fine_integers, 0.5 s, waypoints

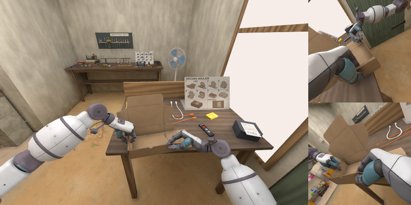R 637 -92 877, -18 91 -38, 98 19 -2, 0, tips 22 45 153, 29 63 153, 6 63 154. L 668 153 876, 1 -5 -100, -16 99 -5, 0, tips 23 -49 151, 24 -76 153, 9 -56 79. Base. Head 0 31. Camera 226 0 1414, 85 0 -52, 0 -100 0
63696,-9179,87665,-13274,-15796,-8659,0,2197,4507,15282,2906,6267,15335,623,6286,15407,66765,15271,87563,-2513,31286,-805,0,2272,-4851,15112,2384,-7592,15304,873,-5610,7864,0,0,0,-1,5495

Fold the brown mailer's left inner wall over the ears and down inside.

63757,-9382,87659,-13304,-15763,-8629,0,2405,6708,14386,2881,5176,14849,672,5093,14758,66653,15120,87526,-2661,31308,-279,0,2272,-5028,15023,2436,-7385,15255,873,-5615,7860,12,-7,1,0,5495
